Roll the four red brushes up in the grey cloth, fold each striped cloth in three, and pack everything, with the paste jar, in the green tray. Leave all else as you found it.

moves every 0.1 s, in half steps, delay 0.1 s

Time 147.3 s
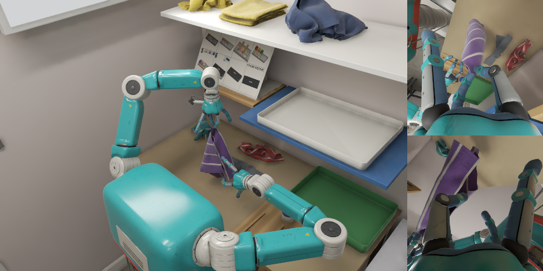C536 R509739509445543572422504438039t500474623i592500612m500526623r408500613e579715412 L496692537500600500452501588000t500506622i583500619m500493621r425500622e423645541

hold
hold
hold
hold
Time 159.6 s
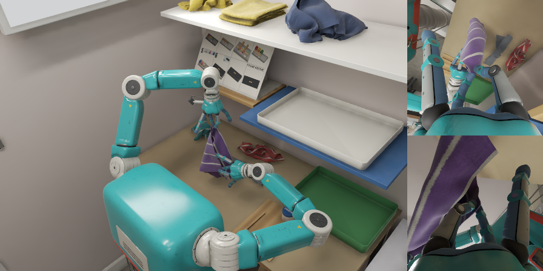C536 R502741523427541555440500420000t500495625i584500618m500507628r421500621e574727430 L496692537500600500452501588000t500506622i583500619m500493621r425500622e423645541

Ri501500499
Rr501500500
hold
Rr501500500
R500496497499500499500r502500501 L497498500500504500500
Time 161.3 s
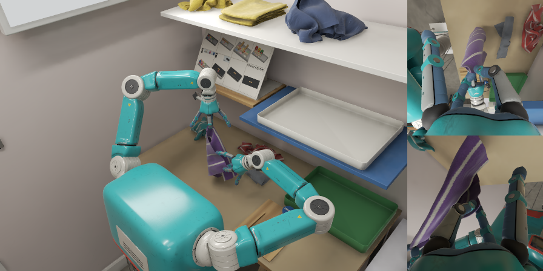C536 R507734519439562549437498422000t500495625i581500620m500507628r424500622e574708430 L492694541500600499513501599000t500506622i583500619m500493621r425500622e420650550

R509484492490502490500 L491502505501534499500e493504507
R507482493492500491500 L491502505501534499500
R504482493492500491500e494466500 L491502505500532500500
R506484494492502489500e491464505 L493502507500532500500
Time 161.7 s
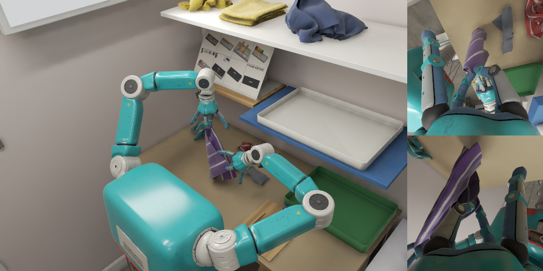C536 R509732518444569544436498423000t500495625i581500620m500507628r424500622e573701431 L491695542500600500538500593000t500506622i583500619m500493621r425500622e419652552

R506482494492502489500 L493502507500534500500
R504480496490502490500 L491500505500534500500
R504480496490502490500 L491502505500532500500
R503480497490502490500 L491502505500532500500
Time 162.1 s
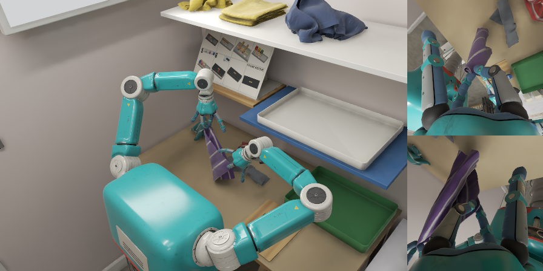C536 R511728517450577540435497424000t500495625i581500620m500507628r424500622e571695432 L490696544500600500560500580000t500506622i583500619m500493621r425500622e418654555

R501480496490502490500 L493502504500534500500
R501480496492502489500 L491502505499534499500
R503480497493500490500 L491502505499532499500
R503480497492500491500 L491500505501532499500
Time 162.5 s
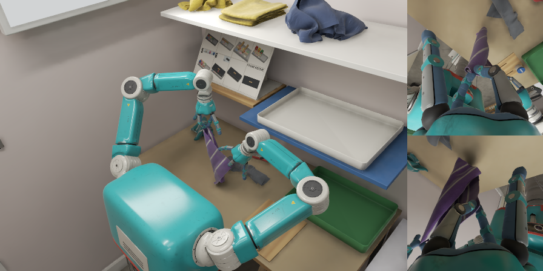C536 R512725516457583536433498425000t500495625i581500620m500507628r424500622e569689434 L488697545500600499578500562000t500506622i583500619m500493621r425500622e417656558

R504480496490502490500 L493500504501534499500
R503480497490502490500 L491502505500534500500
R501480499490502490500 L491502505500532500500e494504506
R503480497492502489500 L493502507500532500500
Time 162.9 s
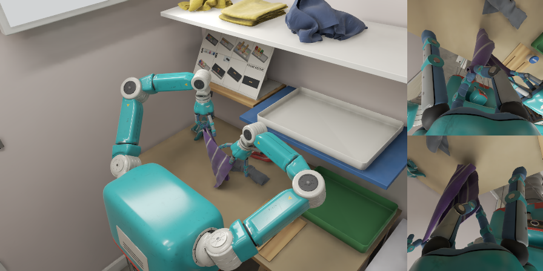C536 R513721515464588530433497426000t500495625i581500620m500507628r424500622e566684437 L487698547500600500591500541000t500506622i583500619m500493621r425500622e415658559

R503480497492502489500 L493500504500534500500
R501480499490502490500 L491502505500534500500
R500480500492502491500 L490502507500532500500
R499480501492502491500 L491502505500532500500
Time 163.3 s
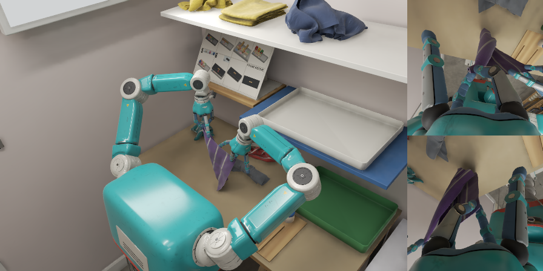C536 R514717515471593524431498427000t500495625i581500620m500507628r424500622e562680439 L485699548500600500599500516000t500506622i583500619m500493621r425500622e414660562

R497480503490500490500 L493502504501534499500
R496480504492500489500 L491502505500534500500
R496480504492502489500 L490502507500532500500
R497482506490502490500 L493500507500532500500
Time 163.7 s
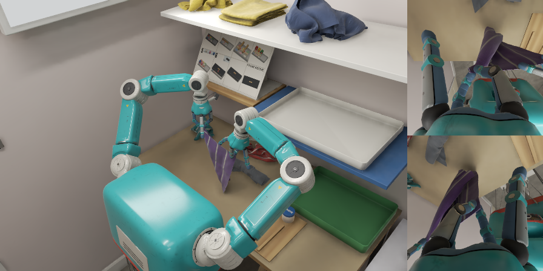C536 R514713516479596519431498428000t500495625i581500620m500507628r424500622e557675444 L484700550500600500600500491000t500506622i583500619m500493621r425500622e413662564

R497482506490502490500 L493502507500534500500
R497480506492502489500 L491502505499534499500e491506505
R496480504493502490500 L491502505500532500500e490504504
R494480503492502491500 L491500505500532500500
